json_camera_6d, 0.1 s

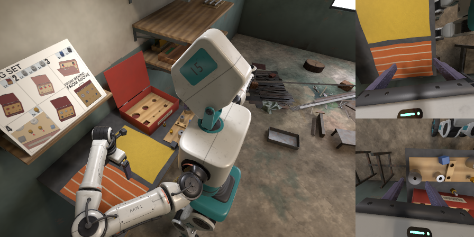R 79 -103 1386, -14 60 79, -58 59 -56, 74. L -279 234 898, -3 68 74, 88 36 -30, 128. Base. Camera 1039, 3 -68 -74
{"right": {"position": [0.079, -0.103, 1.386], "rotation": [0.799, 0.538, -0.268, -0.584, 0.590, -0.557], "gripper": 0.074}, "left": {"position": [-0.279, 0.234, 0.898], "rotation": [0.473, -0.639, 0.607, 0.881, 0.365, -0.303], "gripper": 0.128}, "base": [0.000, 0.000, 0.000]}

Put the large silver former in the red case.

{"right": {"position": [0.078, -0.102, 1.388], "rotation": [0.799, 0.539, -0.267, -0.584, 0.590, -0.558], "gripper": 0.074}, "left": {"position": [-0.279, 0.234, 0.898], "rotation": [0.473, -0.639, 0.607, 0.881, 0.365, -0.303], "gripper": 0.128}, "base": [0.000, 0.000, 0.000]}
